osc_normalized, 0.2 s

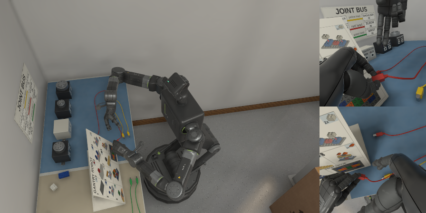R 431 -98 204, -14 74 -66, 45 -54 -71, 96, tips 15 -12 123, 24 106 124, 6 106 125, -10 40 66, -21 39 60. L 442 -42 102, 1 -70 -71, -62 55 -55, 1, tips 15 -37 124, 16 -60 125, 7 -45 62, -10 -43 56, -22 -42 51. Base. Camera 606 848 1652, -28 -54 -79, -90 43 3

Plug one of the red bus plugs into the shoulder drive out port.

[-0.005, 0.122, -0.062, 0.000, 0.000, 0.000, -1.00, 0.000, 0.000, 0.000, 0.000, 0.000, 0.000, 0.000, 0.000, 0.000, 0.000, 0.000, 0.000, 0.000, 0.000, 0.000, 0.010, 0.171, 0.038, -0.077, -0.122, -0.082, 1.00, 0.000, 0.000, 0.000, 0.000, 0.000, 0.000, 0.000, 0.000, 0.000, 0.000, 0.000, 0.000, 0.000, 0.000, 0.000, 0.000, 0.000, 0.000]
